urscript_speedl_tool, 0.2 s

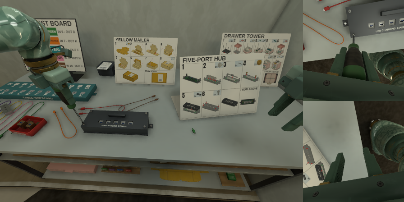R 335 232 185, 0 100 0, -5 0 -100, 38. L -297 270 303, 0 100 0, 91 0 -42, 29. Base. Camera 465, 0 68 74, 100 0 0

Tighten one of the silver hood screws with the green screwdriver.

speedl(in_tool([0.000, 0.000, 0.000, 0.00, 0.00, 0.00]), a=5) # right
rq_move(166) # right
speedl(in_tool([0.002, 0.000, 0.026, 0.00, 0.00, 0.00]), a=5) # left
rq_move(211) # left
set_base([0.000, 0.000, 0.00])
